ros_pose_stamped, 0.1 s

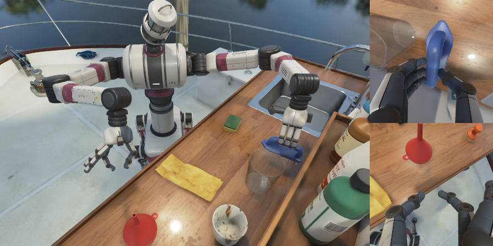R 715 -114 146, 49 -7 -87, 29 -93 24, 27, tips 0 -23 145, 23 102 129, 0 22 146, -23 103 129. L 641 523 133, 29 -4 -96, -77 59 -26, 22, tips 0 21 145, 23 -18 146, 0 -18 147, -23 -16 146. Camera 1166 85 762, -72 5 -69, 7 100 0
right_pose: {position: {x: 0.7146, y: -0.1137, z: 0.1457}, orientation: {x: 0.951, y: 0.174, z: 0.241, w: 0.082}}
right_gripper: {position: 0.0270}
right_thumb: {thumb_x: 0.0000, thumb_y: -0.0229, thumb_z: 0.1447}
right_index: {index_x: 0.0230, index_y: 0.1022, index_z: 0.1291}
right_middle: {middle_x: 0.0000, middle_y: 0.0217, middle_z: 0.1464}
right_ring: {ring_x: -0.0230, ring_y: 0.1026, ring_z: 0.1291}
left_pose: {position: {x: 0.6410, y: 0.5227, z: 0.1328}, orientation: {x: -0.445, y: 0.883, z: -0.083, w: 0.123}}
left_gripper: {position: 0.0218}
left_thumb: {thumb_x: 0.0000, thumb_y: 0.0213, thumb_z: 0.1447}
left_index: {index_x: 0.0230, index_y: -0.0182, index_z: 0.1463}
left_middle: {middle_x: 0.0000, middle_y: -0.0181, middle_z: 0.1467}
left_ring: {ring_x: -0.0230, ring_y: -0.0162, ring_z: 0.1458}

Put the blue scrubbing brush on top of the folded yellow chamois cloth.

right_pose: {position: {x: 0.7145, y: -0.1133, z: 0.1452}, orientation: {x: 0.951, y: 0.174, z: 0.242, w: 0.082}}
right_gripper: {position: 0.0273}
right_thumb: {thumb_x: 0.0000, thumb_y: -0.0228, thumb_z: 0.1447}
right_index: {index_x: 0.0230, index_y: 0.1023, index_z: 0.1290}
right_middle: {middle_x: 0.0000, middle_y: 0.0216, middle_z: 0.1460}
right_ring: {ring_x: -0.0230, ring_y: 0.1025, ring_z: 0.1292}
left_pose: {position: {x: 0.6105, y: 0.4850, z: 0.1463}, orientation: {x: -0.449, y: 0.881, z: -0.083, w: 0.119}}
left_gripper: {position: 0.0068}
left_thumb: {thumb_x: 0.0000, thumb_y: 0.0124, thumb_z: 0.1418}
left_index: {index_x: 0.0230, index_y: -0.0141, index_z: 0.1449}
left_middle: {middle_x: 0.0000, middle_y: -0.0128, middle_z: 0.1450}
left_ring: {ring_x: -0.0230, ring_y: -0.0130, ring_z: 0.1448}
